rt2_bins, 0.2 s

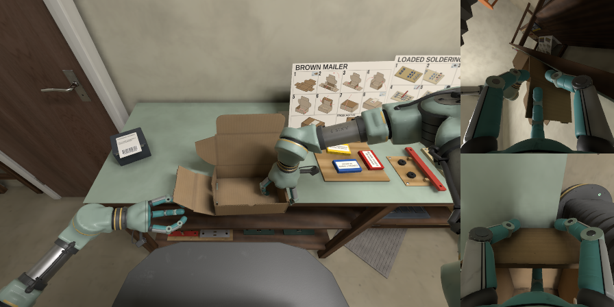R 446 -167 869, 1 -4 -100, -89 46 -2, 64, tips 0 -40 147, 35 20 146, -35 20 146. L 365 153 884, 26 -92 -30, 41 38 -83, 30, tips 0 24 146, 20 -11 147, -20 -10 146. Base. Head 0 49. Camera 100 1 1462, 66 0 -75, 0 -100 0

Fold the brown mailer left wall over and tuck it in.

0 128 128 128 128 128 128 112 128 128 128 128 128 128 128 128 128 131 120 149 135 122 118 195 128 129 128 129 127 128 126 127 128 128 128 128 128 128
